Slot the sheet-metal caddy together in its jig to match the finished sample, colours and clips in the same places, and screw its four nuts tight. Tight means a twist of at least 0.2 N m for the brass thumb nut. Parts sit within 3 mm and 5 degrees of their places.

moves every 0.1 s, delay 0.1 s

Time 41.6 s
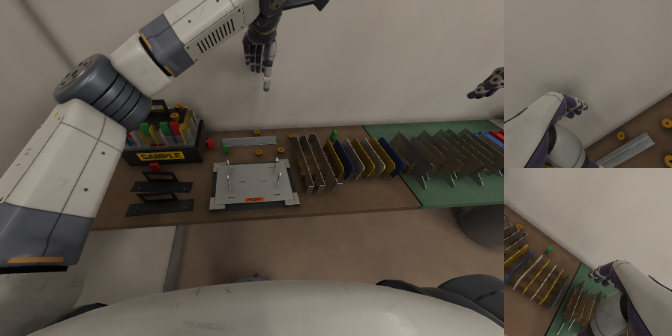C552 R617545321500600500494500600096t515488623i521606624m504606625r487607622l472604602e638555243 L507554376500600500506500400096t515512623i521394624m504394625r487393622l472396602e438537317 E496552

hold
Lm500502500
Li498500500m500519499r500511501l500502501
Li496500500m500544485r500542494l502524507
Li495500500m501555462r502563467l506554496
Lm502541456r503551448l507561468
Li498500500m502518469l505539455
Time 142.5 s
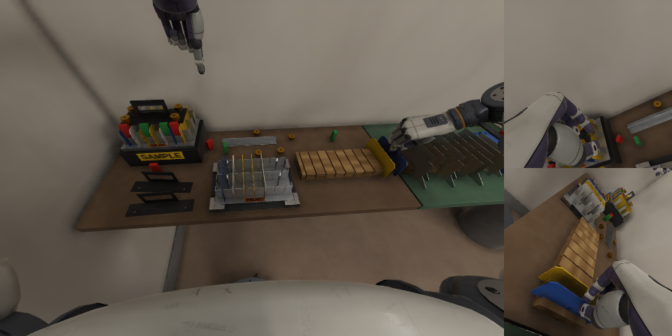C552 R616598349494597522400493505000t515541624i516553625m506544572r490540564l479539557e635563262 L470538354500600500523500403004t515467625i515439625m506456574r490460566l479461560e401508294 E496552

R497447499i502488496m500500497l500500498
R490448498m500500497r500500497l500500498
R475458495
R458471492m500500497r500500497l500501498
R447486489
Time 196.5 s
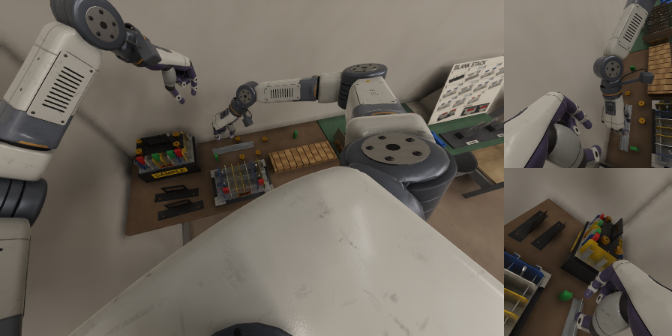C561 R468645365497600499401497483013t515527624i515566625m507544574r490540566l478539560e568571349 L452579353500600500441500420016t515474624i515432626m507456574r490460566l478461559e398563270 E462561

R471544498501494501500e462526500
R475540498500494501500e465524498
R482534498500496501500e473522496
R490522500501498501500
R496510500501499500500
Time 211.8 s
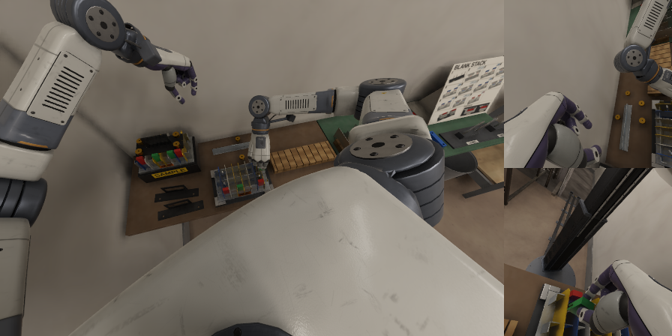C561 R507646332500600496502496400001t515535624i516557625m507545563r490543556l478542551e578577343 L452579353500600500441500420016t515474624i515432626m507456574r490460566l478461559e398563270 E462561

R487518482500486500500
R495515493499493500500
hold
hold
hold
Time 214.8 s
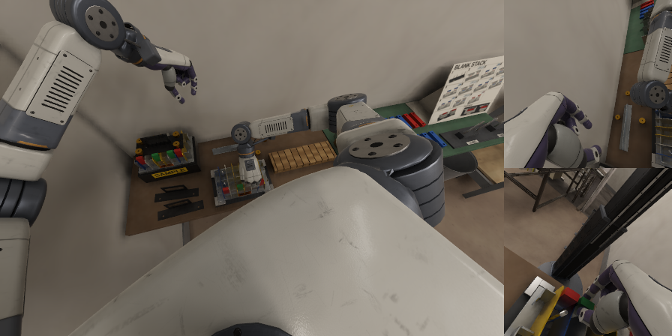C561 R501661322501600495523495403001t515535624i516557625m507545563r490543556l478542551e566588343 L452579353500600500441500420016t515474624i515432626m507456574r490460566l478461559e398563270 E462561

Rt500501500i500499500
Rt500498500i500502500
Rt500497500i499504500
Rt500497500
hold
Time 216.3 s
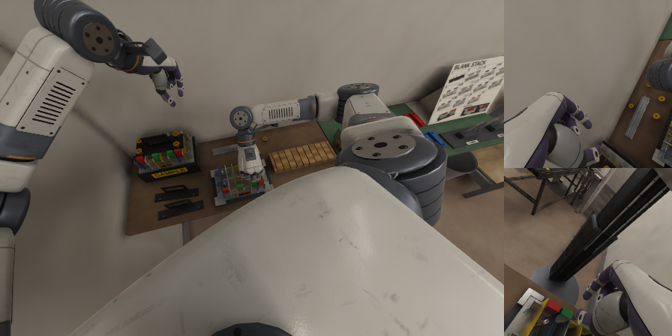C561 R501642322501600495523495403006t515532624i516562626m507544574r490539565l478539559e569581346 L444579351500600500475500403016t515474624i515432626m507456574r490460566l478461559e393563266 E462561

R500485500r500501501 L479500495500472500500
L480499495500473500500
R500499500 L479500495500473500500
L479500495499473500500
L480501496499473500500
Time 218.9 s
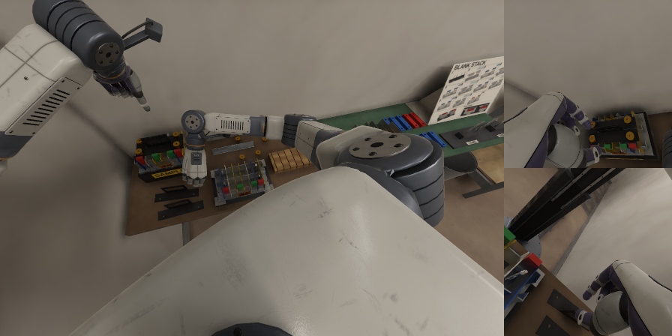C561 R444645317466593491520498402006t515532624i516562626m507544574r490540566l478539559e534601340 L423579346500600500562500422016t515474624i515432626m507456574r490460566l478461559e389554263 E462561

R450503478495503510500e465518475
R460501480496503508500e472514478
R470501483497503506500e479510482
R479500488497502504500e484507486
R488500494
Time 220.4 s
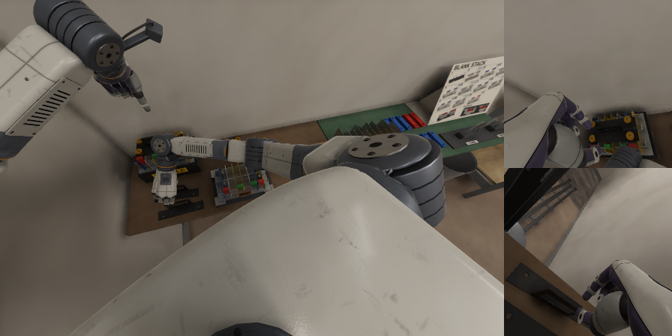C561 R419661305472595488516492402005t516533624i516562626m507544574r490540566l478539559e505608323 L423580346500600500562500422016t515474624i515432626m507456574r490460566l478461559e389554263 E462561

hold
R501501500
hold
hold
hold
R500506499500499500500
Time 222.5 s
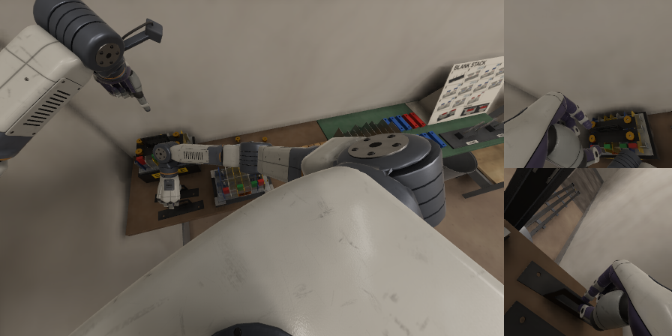C561 R420670304476596488517492402000t515539624i517552625m507544573r490540565l479539559e501609320 L423580346500600500562500422016t515474624i515432626m507456574r490460566l478461559e389554263 E462561

R499464500m500500497r500500497
R501452500500501500500m500500497r500500497l501500498
R507450503500507499500m500500497r500500497l500500498
R513458505500515499500
R518472506499523500500m500500497r500500497l500500498e539508514
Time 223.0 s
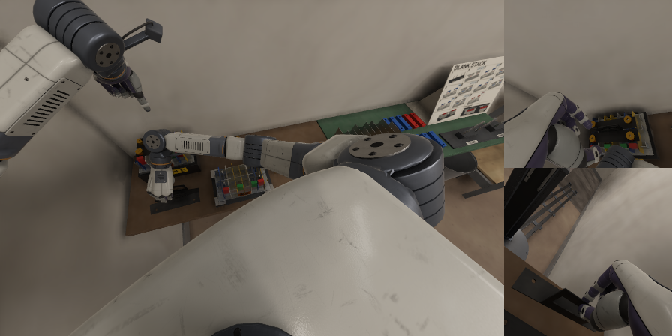C561 R421651305475596490513493401000t515540624i517552625m507544568r490540561l479540555e505607325 L423580346500600500562500422016t515474624i515432626m507456574r490460566l478461559e389554263 E462561

R520484507499528500500
R522492508499530500500m500500497r500501498l500501498
R522494508500531500500
R522497508500531500500
R522498508500531500500m500501498r499501499l500501499
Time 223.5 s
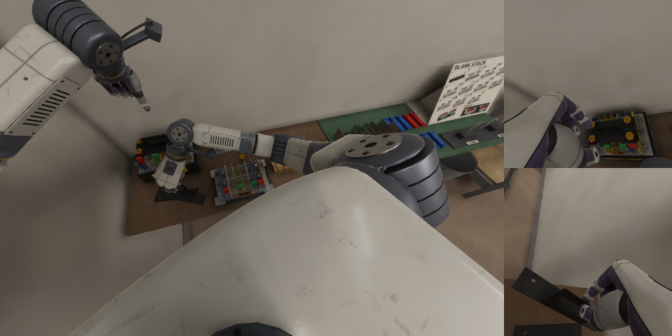C561 R431642309474596502465493407000t515540624i517552625m507544564r491541558l479540552e528612329 L423579346500600500562500422016t515474624i515432626m507456574r490460566l478461559e389554263 E462561

R522499508500531501500
R522499508500530501500
R522500509500530500500r500501499l500501499e534511482
R522500509500531500500
R521500508500531500500
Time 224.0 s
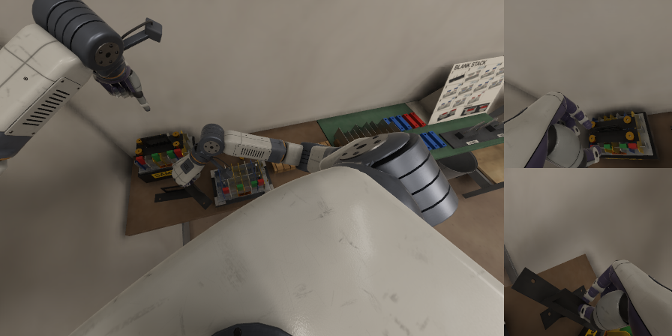C561 R443642314478596516421492439000t515540624i517552625m507545562r490542557l478542551e549617323 L423579346500600500562500422016t515474624i515432626m507456574r490460566l478461559e389554263 E462561

R521500508500531500500
R521500508500531500500
R521499509500531500500
R521499509500532499500
R521500509500532499500e503515463
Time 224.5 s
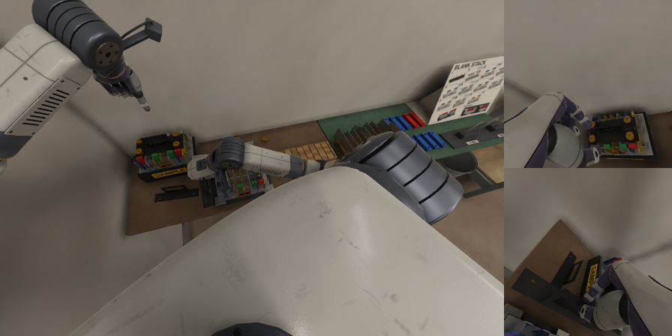C561 R454641319490596525401492491000t515540624i517552625m507545562r490542556l478542551e560623309 L423579346500600500562500422016t515474624i515432626m507456574r490460566l478461559e389554263 E462561

R521500509500531499500e500514462
R521500509500531499500
R521500509501531499500
R521501509501531499500
R521501510500531499500
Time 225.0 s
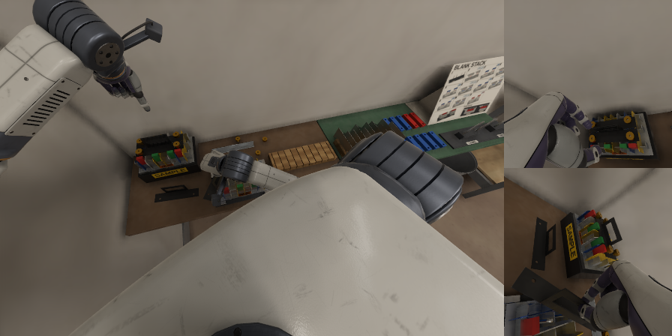C561 R466641325505596526411492546000t515540624i517552625m507545562r490542556l478542551e560629291 L423579346500600500562500422016t515474624i515432626m507456574r490460566l478461559e389554263 E462561

R520500510500531499500
R520500510500531499500e483506481
R520501509500531499500e487503495
R520502509500530499500e487503499
R519503510500529499500e484504495
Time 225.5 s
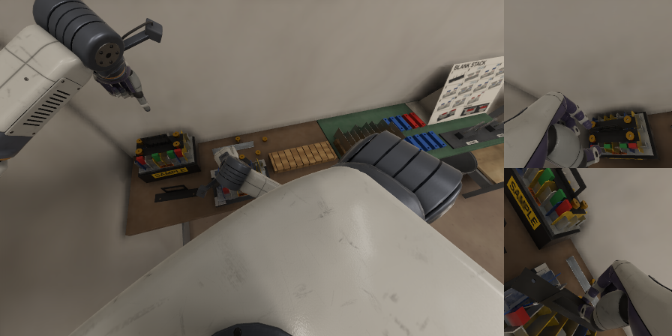C561 R478641330518596520450492586000t515540624i517552625m507545562r490542556l478542551e554633280 L423579346500600500562500422016t515474624i515432626m507456574r490460566l478461559e389554264 E462561

R515504508499524499500
R511505505499518499500
R505503502500510499500
hold
R500500500
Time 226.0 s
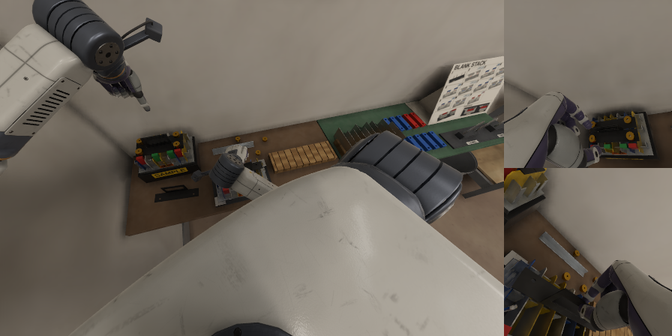C561 R486643333524596511485492599000t515540624i517552625m507545562r490542556l478542551e548634277 L423579346500600500562500422016t515474624i515432626m507456574r490460566l478461559e389554263 E462561

hold
R500500500501500500500
R500500499506500501500
R500500498510500503500
R500500497512500504500
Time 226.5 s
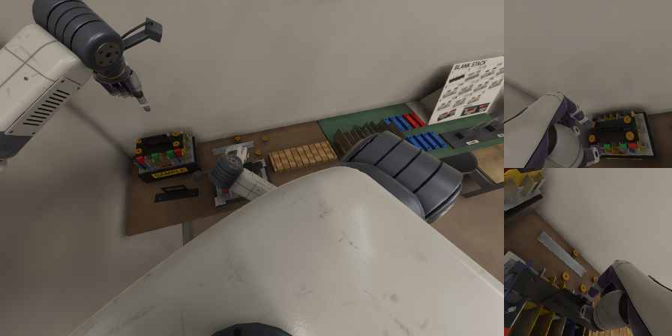C561 R486643333524596514486489598000t515540624i517552625m507545562r490542556l478542551e549634276 L423579346500600500562500422016t515474624i515432626m507456574r490460566l478461559e389554263 E462561

R500500497512501503500
R500500499508501502500
hold
hold
hold
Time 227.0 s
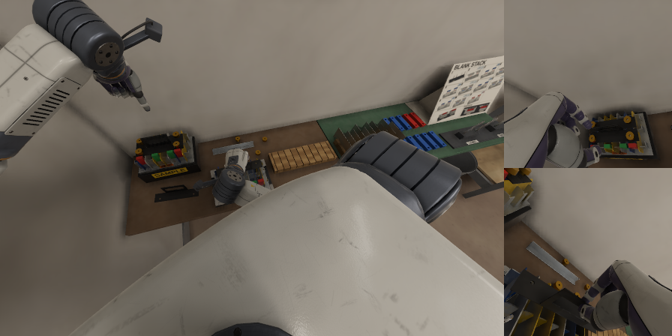C561 R485643333520594529488473596000t515540624i517552625m507545562r490542556l478542551e554633274 L423579346500600500562500422016t515474624i515432626m507456574r490460566l478461559e389554263 E462561

hold
R500500499503501500500
R500502498505501501500
R500504498
R500505500t503512496r500501500
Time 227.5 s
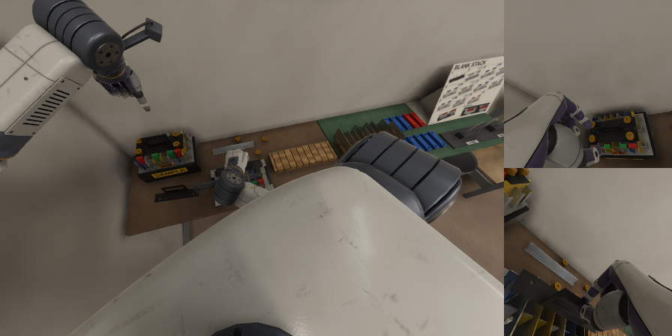C561 R485644333520593532489470595000t515540624i517552625m507545562r490542556l478542551e555633273 L423579346500600500562500422016t515474624i515432626m507456574r490460566l478461559e389554263 E462561

R500505501
R500505500
R500505499
R500505499
R500505500
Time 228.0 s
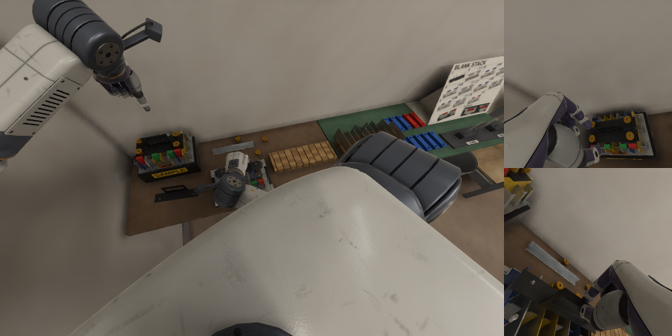C561 R485647333519593532489469594000t515540624i517552625m507545562r490543556l478542551e556632273 L423579346500600500562500422016t515474624i515432626m507456574r490460566l478461559e389554263 E462561

R500505500
R500505500
R500505500
hold
R500499500
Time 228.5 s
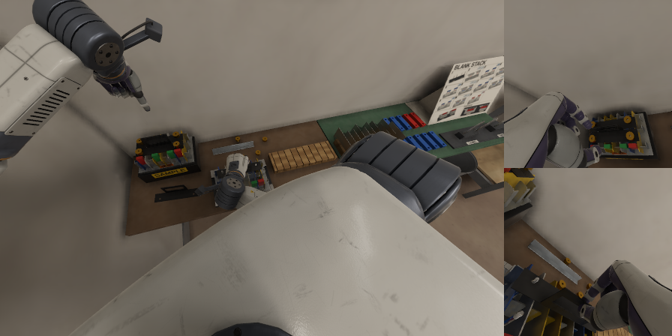C561 R485649333519593533489469594000t515540624i517552625m507545562r490543556l478542551e557632272 L423579346500600500562500422016t515474624i515432626m507456574r490460566l478461559e389554263 E462561

hold
hold
hold
hold
hold
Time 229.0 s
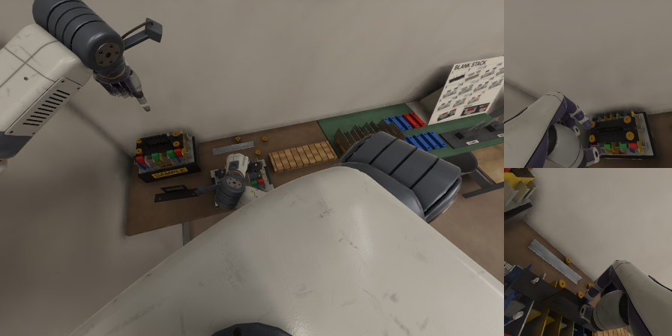C561 R485649333519593532489469594000t515540624i517552625m507545562r490543556l478542551e557632272 L423579346500600500562500422016t515474624i515432626m507456574r490460566l478461559e389554263 E462561

R500500500
R501500499
R502501498
hold
R502500501
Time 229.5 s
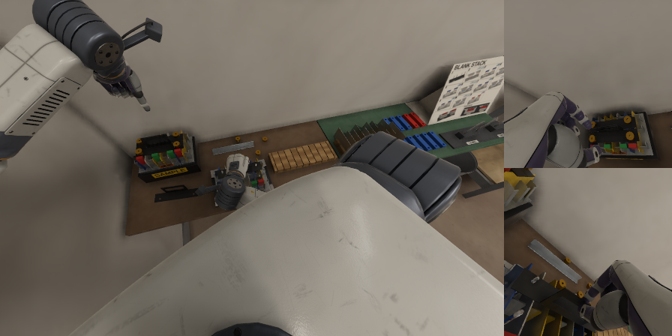C561 R486649332519593532489469594000t515540624i517552625m507545562r490543556l478542551e558632272 L423579346500600500562500422016t515474624i515432626m507456574r490460566l478461559e389554263 E462561

R501501502
R500501503
R499501502
R498501502
R497501500
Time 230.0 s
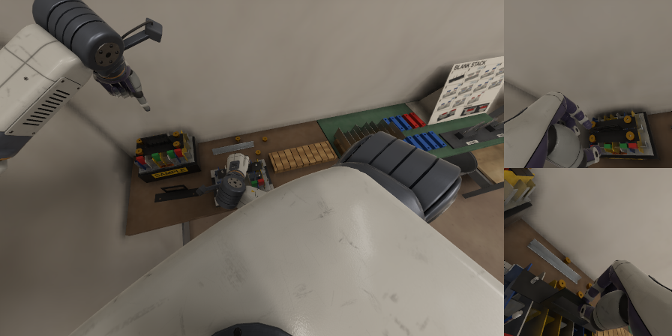C561 R486650333519593533489469594000t515540624i517552625m507545562r490543556l478542551e558632272 L423579346500600500562500422016t515474624i515432626m507456574r490460566l478461559e389554264 E462561

R497500499
R497500498
R499500497
R500501496
R501500497
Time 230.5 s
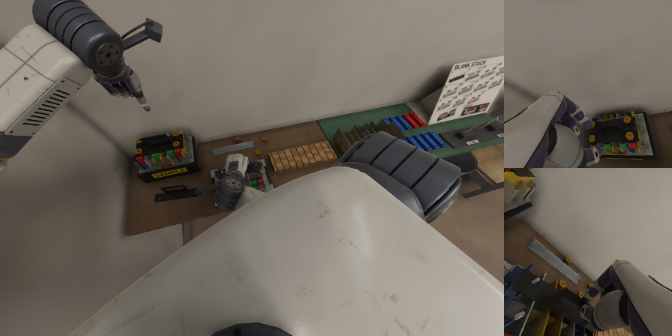C561 R485650333520592533489469594000t514540624i517552626m507545562r490543556l478542551e556632272 L423579346500600500562500422016t515474624i515432626m507456574r490460566l478461559e389554263 E462561

R501500499
R500500502
hold
hold
hold
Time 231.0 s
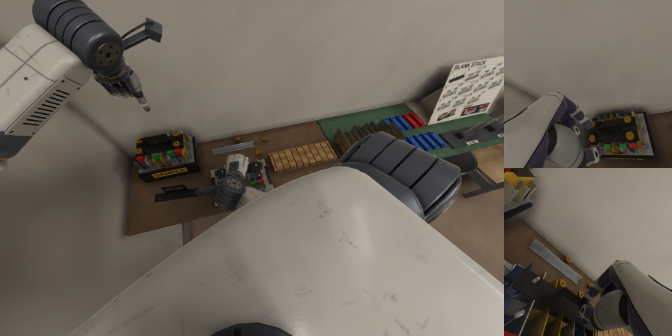C561 R485650333519593533489469594000t515540624i517552626m507545562r490543556l478542551e557632272 L423579346500600500562500422016t515474624i515432626m507456574r490460566l478461559e389554263 E462561

R500501500t502509497i502490496
Rt501503499i501496499
Rt500499500i500501500
Rt500497500i499503500
Rt500495500i499504499
Rt500492500i499508499m500500502r500500503l500500502
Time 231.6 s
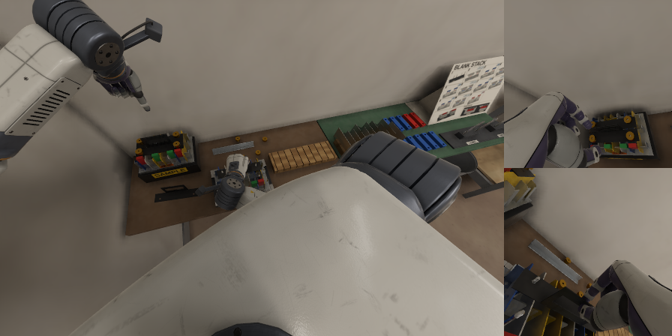C561 R485650333519593533489469594000t515539624i516554626m507545562r490543556l478542551e557632272 L423579346500600500562500422016t515474624i515432626m507456574r490460566l478461559e389554263 E462561

Rt500495501m500499507r500499504l501498505
Ri499505500m500499505r500496505l501496505
R500499500m500499507r500498505l501498505
R499492500500499500500i500499501m499500505r500500504l500500503 L505500496500501500500
R497485500500497500500m499500505r500501503l500500503 L511500491500502500500
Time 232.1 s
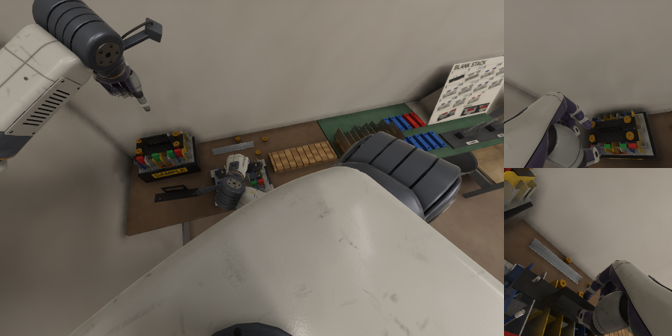C561 R485650333519593533489469594005t515533625i515562625m507544568r490540562l479539556e557632272 L423579346500600500562500422016t515474624i515432626m507456574r490460566l478461559e389554263 E462561

R491483498499489500500i500499500r500500502 L520500483500504500500e497493497
R485486497499481499500m500500502e509498516 L529500477500505500500e496488496
R480490497499475499500r500499501e513498523 L536499471500507500500e498490499
R478494497498472499500r500500501 L539500468499508500500e499488501
R476495497498470499500 L541499467499508500500e501478501
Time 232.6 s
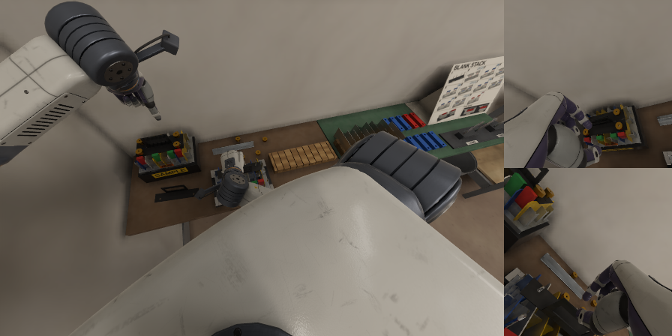C561 R479643332512593535466471589004t515533625i515561625m506544574r490540565l478539559e560632278 L435579337500600501556501417016t515474624i515432626m507456574r490460566l478461559e388551263 E462561

R476497497498470499500 L541500467499508500500e502468501
R476499496498471499500 L540500468499508499500e506468503
R476499496498471499500 L537500470499507499500e509473505
R475500497498470499500 L531500475499505500500e510476506
R475500498498470499500 L523500482500504500500e509482505
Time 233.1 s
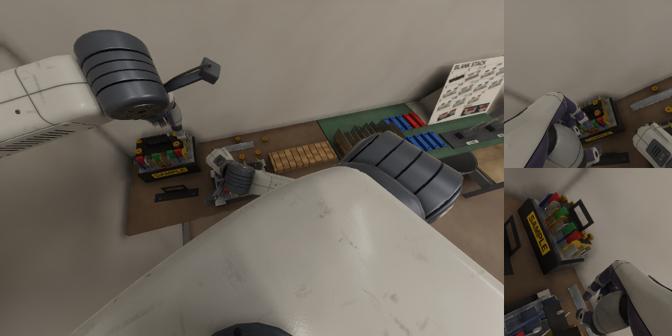C561 R466642330496594534424475560004t515533625i515561625m506544574r490540566l478539559e566627295 L456579320500600500544500410016t515474624i515432626m507456574r490460566l478461559e390538264 E462561

R475500498499470498500 L512500490e505493503
R475500498499471498500 L504500497
R475500498499471498500
R474500498499470498500
R475500498500470498500
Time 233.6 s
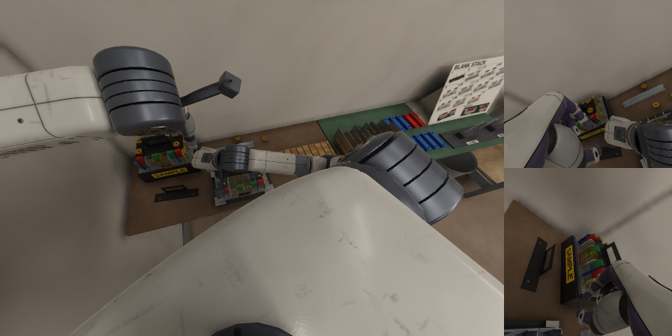C561 R453642328484595528403479514004t515533625i515561625m506544574r490540566l478539559e565618316 L462579315500600500541501409016t515474624i515432626m507456574r490460566l478461559e393533265 E462561

R475500498500471499500 L500500500
R475500498500471499500
R475499498500471498500
R474499498500470498500
R473499498501470498500e462486518
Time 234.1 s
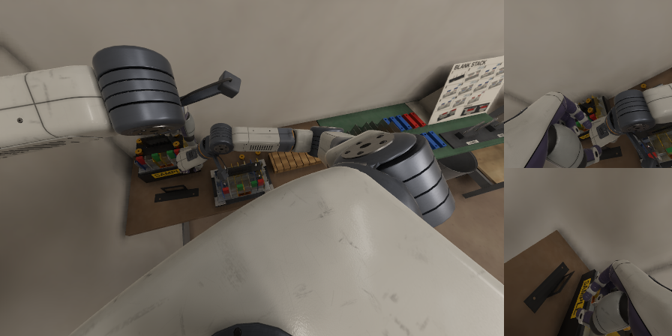C561 R439642326475595517409483462004t515533625i515561625m506544574r490540566l478539559e553606334 L462579315500600500541500409016t515474624i515432626m507456574r490460566l478461559e393534265 E462561

R473500498501470499500
R474500497501470499500
R474501497501471499500 L500500500500501500500
R474502497502470499500
R475504497502470499500
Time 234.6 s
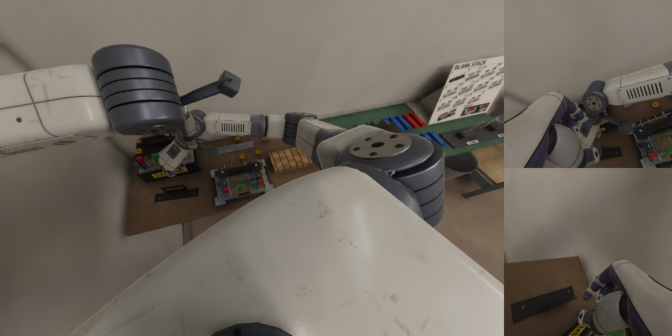C561 R426642325472596505441487421004t515533625i515561625m506544574r490540566l478539559e532600340 L462579315500600500540500409016t515474624i515432626m507456574r490460566l478461559e393533265 E462561

R475507497503471499500
R478512498503471500500
R481517498503471500500
R487528499502477500500
R492538500501485500500
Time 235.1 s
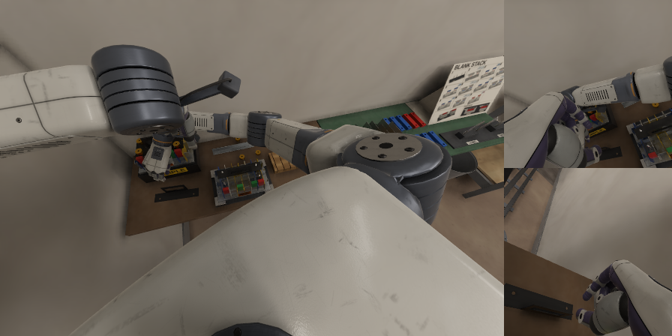C561 R414647323473596494490490401004t515533625i515561625m506544574r490540566l478539559e504594335 L462579315500600500540500408016t515474624i515432626m507456574r490460566l478461559e393534265 E462561

R498540500501493500500
R500532500
R501519501
hold
hold
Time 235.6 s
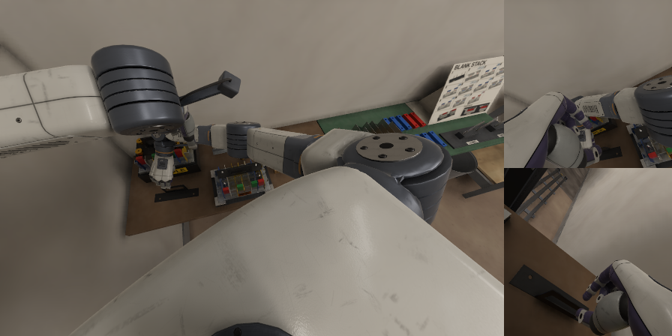C561 R412663323474596491504491400004t515533625i515561625m506544574r490540566l478539559e492595326 L462579315500600500540500408016t515474624i515432626m507456574r490460566l478461559e393534265 E462561

hold
R501506499501499499500
R501512497501498499500
R501515497
R500514499e492497494
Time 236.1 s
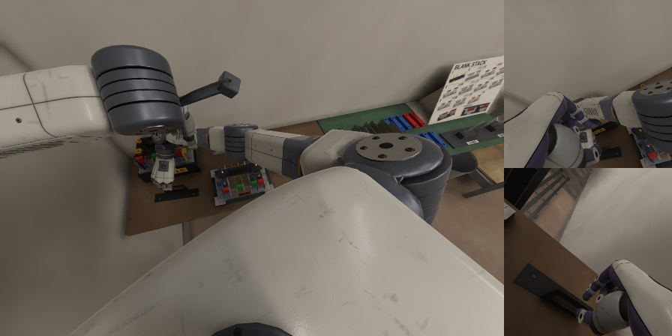C561 R412667322475596491505492400004t515533625i515561625m506544574r490540566l478539559e490595325 L462579315500600500540500408016t515474624i515432626m507456574r490460566l478461559e392534265 E462561

R500508500
R500502501
hold
Rt500506500i500495500
hold
Rt500506500i501495500
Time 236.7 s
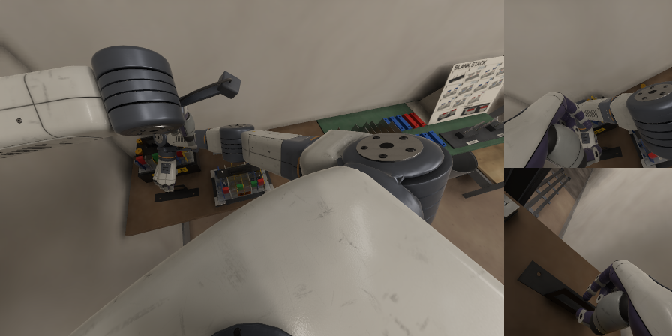C561 R412670322475596491505492400003t515534625i515560626m506544574r490540566l478539559e488595323 L462579315500600500540500408016t515474624i515432626m507456574r490460566l478461559e392534265 E462561

Rt500506500i501495500
Rt500505500i501495500
Ri500495500
Rt501506498i501495498m500500499
Rt501511495i501490495m500500497r500500497l501501498
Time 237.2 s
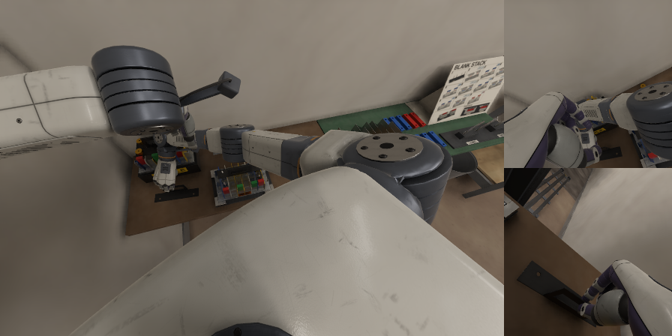C561 R412670322475596491505492400000t515540625i516555626m506544574r490540566l478539559e488595323 L462579315500600500540500408016t515474624i515432626m507456574r490460566l478461559e392534265 E462561

R500496500t502515494i502488495
R500487500m500500497r500500497l501500497
R500473501t501515495i502486495m500500497r500500497l500500498
R500459500m500500497r500500497l500500498
R501449500i503485494m500500497r500500497l500500498
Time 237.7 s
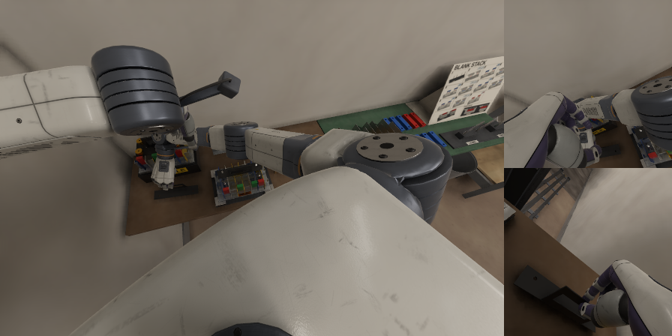C561 R412664322475596492505493400000t515542624i516554626m506544570r490540562l479539556e492594326 L462579315500600500540500408016t515474624i515432626m507456574r490460566l478461559e393534265 E462561

R500443500e513484522
R505444500t502514495m500500497r500501497l500501498e514482522
R513446501500500500500
R528458502501499500500m500500497r500501498l500501498
R544473502503498500500
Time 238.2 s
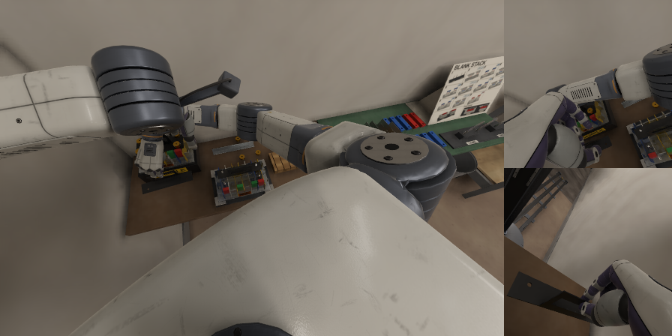C561 R415637322475596492505493400000t514543624i518554626m506544566r490541558l479540553e501588338 L462579315500600500540500408016t515474624i515432626m507456574r490460566l478461559e393534265 E462561

R555488503504498501500m500501498r499501498l500501498
R559496503504498501500
R560499503503498500500e558500513
R559500503503497500500e557496510
R558501503504498500500t503514495r500501500
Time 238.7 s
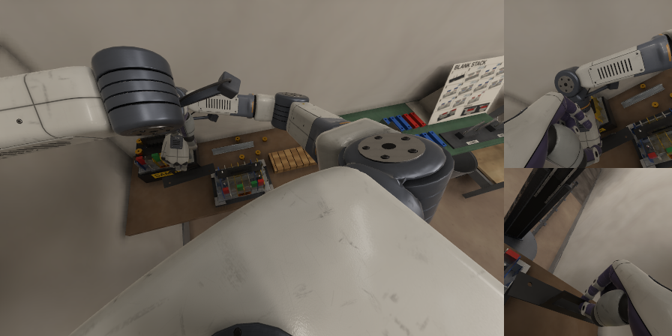C561 R441629324473596499508501400000t514543624i518554626m506545563r490542556l478542551e528588347 L462580315500600500540500408016t515474624i515432626m507456574r490460566l478461559e392534265 E462561

R558501503504498501500
R560501504504498501500
R559502504504497500500
R556509503504497500500
R549519502503498501500
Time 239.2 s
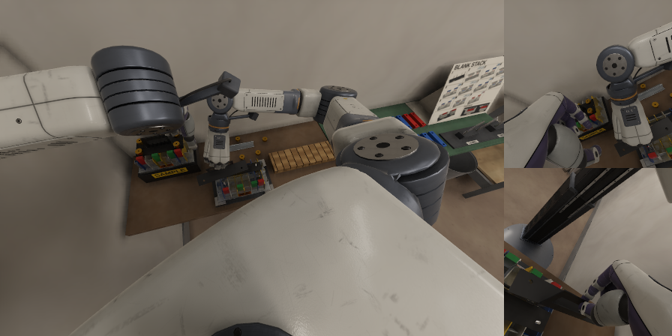C561 R472629326472596505512509401000t515543625i518554626m506545563r490543556l478542551e559584347 L462579315500600500540500408016t515474624i515432626m507456574r490460566l478461559e392534265 E462561

R536526502502499500500
R518527501502499500500
R506522501
L499500500
R499502500
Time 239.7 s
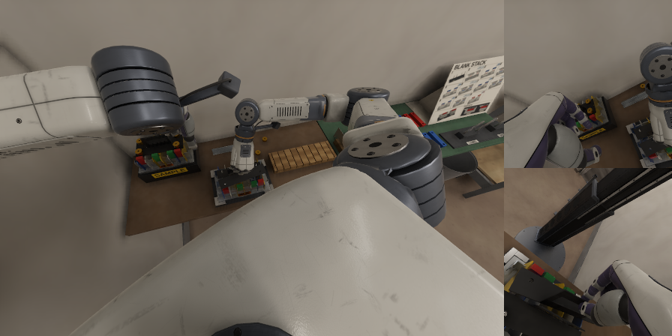C561 R488641326471595509514513402000t515542625i518554626m506545563r490543556l478542551e574582342 L462579315500600500540500408016t515474624i515432626m507456574r490460566l478461559e392534265 E462561

hold
hold
R500499500496503500500t504514495
R500499501492506499500
R500500502491507499500
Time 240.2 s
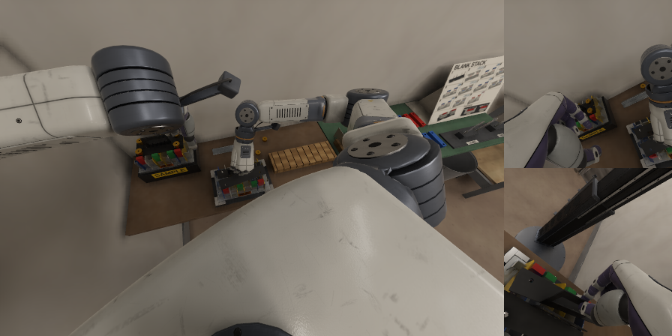C561 R488641326471595507513511402000t515542625i518554626m506545563r490543556l478542551e575582342 L462579314500600500540500408016t515474624i515432626m507456574r490460566l478461559e392534265 E462561

R500500502492507500500
R500499501495504500500e502497500
R500499500
hold
hold
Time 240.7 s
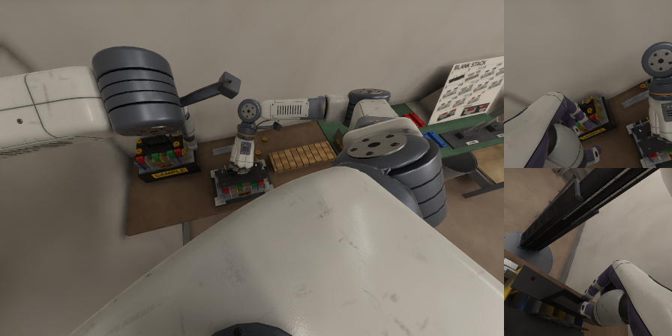C561 R488642327472596499504500400000t516542625i518554626m506545563r490543556l478542551e575582342 L462580314500600500540500408016t515474624i515432626m507456574r490460566l478461559e392534265 E462561

hold
R500500502
R499500504500500501500
R499500505
R499500505500499501500
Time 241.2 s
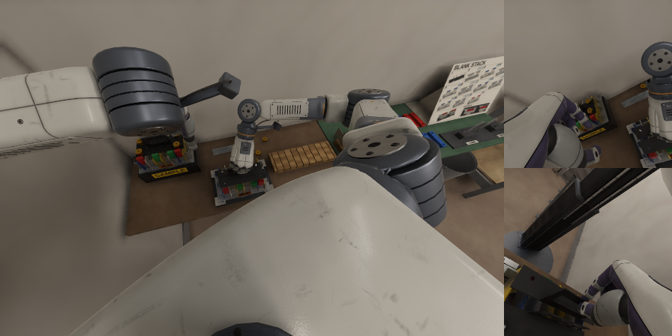C561 R488642327471596499504500400000t516542625i518554626m506545563r490543556l478542551e575582342 L462580314500600500540500408016t515474624i515432626m507456574r490460566l478461559e392534265 E462561

R498501504
R498501504500499501500
R499500503
hold
R501502500
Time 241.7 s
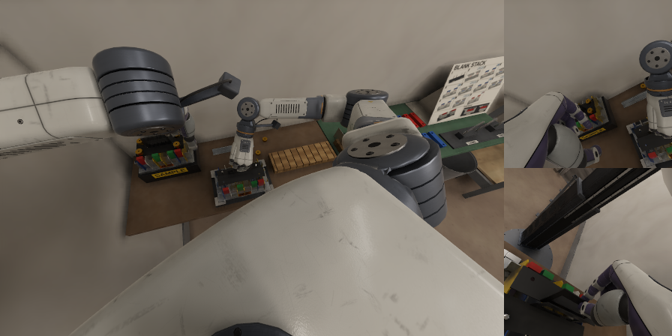C561 R487642330470595499506500400000t516542625i518554626m506545563r490543556l478542551e574583342 L462580314500600500540500408016t515474624i515432626m507456574r490460566l478461559e393534265 E462561

R501504500
R500505500
R500505500
R500506500
R500506500
